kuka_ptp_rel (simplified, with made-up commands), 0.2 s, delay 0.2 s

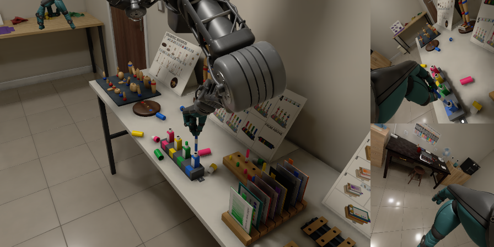R joints 45 36 -42 123 32 -101 52, 511 -141 1302, 0 0 -100, 100 0 0, 96, tips 15 -12 123, 23 106 124, 6 106 125, -10 40 66. L joints -48 65 -57 135 -47 -34 47, -13 140 1004, -3 2 -100, -54 84 3, 0, tips 15 -42 124, 23 -61 125, 5 -48 125, -10 -43 56. Torso joints 632. Base. Camera 53 982 1585, -2 -84 -54, -100 2 1

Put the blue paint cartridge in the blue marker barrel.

L: PTP_REL {A1 -0.13, A2 0.18, A3 0.21, A4 -0.08, A5 -0.30, A6 0.42, A7 0.53}
L: GRIP(0.2)
